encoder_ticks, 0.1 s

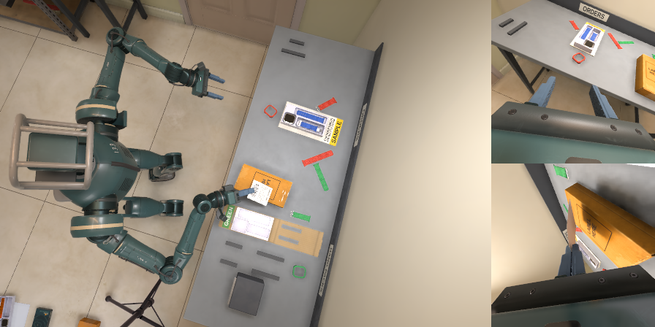R joints 61 38 -58 110 -161 63 160, 614 -116 121, 91 21 -36, -39 19 -90, 0. L joints 89 81 -78 123 -119 54 44, 517 323 152, 81 -12 -57, -13 -99 1, 66. Torso joints 302. Base. Camera 585 -208 1243, 1 18 -98, 100 -7 0
2742,2477,1384,3302,212,2770,3871,0,3060,2973,1158,3452,695,2668,2549,66,302,0,0,2048

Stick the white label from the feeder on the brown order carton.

2852,2439,1228,3245,188,2752,3996,0,3061,2974,1158,3453,695,2667,2549,66,302,0,0,2048
